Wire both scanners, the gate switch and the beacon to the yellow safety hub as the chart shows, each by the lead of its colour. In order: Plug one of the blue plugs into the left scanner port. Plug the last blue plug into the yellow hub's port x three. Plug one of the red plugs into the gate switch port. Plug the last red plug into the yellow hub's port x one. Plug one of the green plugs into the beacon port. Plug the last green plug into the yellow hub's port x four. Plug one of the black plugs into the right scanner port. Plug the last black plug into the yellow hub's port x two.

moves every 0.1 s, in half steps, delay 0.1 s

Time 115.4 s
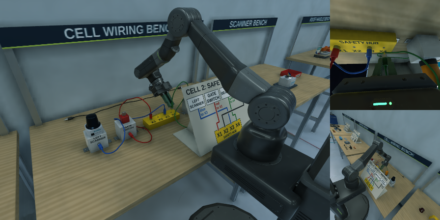C530 R510618465552571452568500573013e518513438

R497510500
R500508500
R500508500
R503508500
R501508498
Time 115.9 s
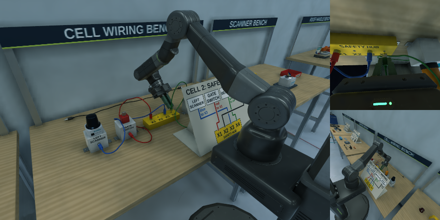C530 R509622465552571452568500573013e517515439

R501510498
R500510500
R500512500
R501514498
R503516500
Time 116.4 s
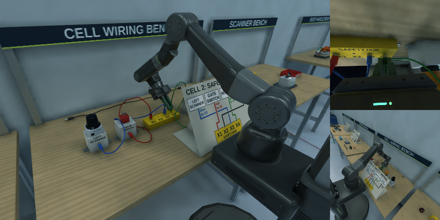C530 R509623465552570451568500573013e516517440

R503516500
R501514498
R501500498502500501500
hold
hold
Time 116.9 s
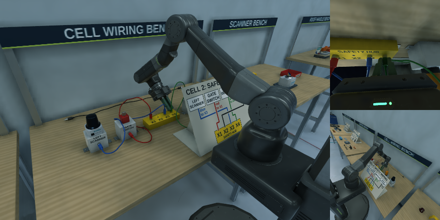C530 R509624465552570451568500573013e516518440

hold
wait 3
R503498500
hold
R503496500502500501500
hold
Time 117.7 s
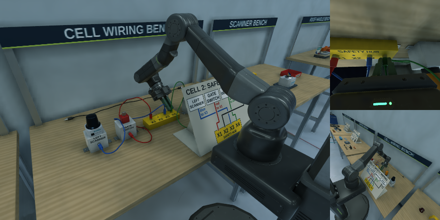C530 R509624465552570452568500573013e516517440

hold
hold
hold
R501498498500500500514
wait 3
R503500500
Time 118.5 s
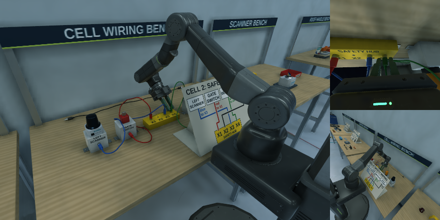C530 R509624465552571452568500573027e516517440

hold
hold
hold
R492488507
R482474517
R468452529503500502500
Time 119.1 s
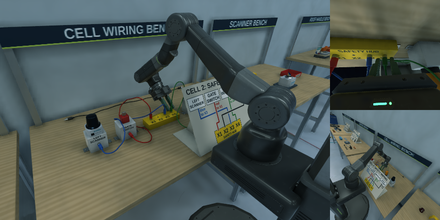C530 R508623466552571452568500573027e516517440

R460432537506500505500
R462410544514502511500
R471396548522506517506
R486392562530516517500
R499404574531528516500
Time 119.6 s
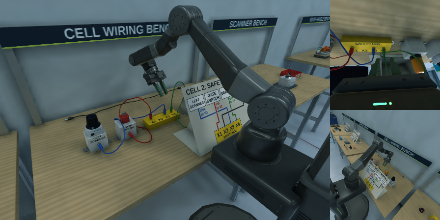C530 R499601478543581461571497571027e523506436

R512432591532540514500
R521460603534550511500
R528488606534554508500
R533508607534556505500
R537526608535556504500
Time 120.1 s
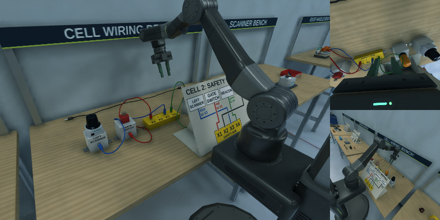C530 R503588505521594475594488533033e534503444

R541538608535554504500
R543546610536554502500
R543556610534554501500
R544562608534552501500
R545564606534550501500
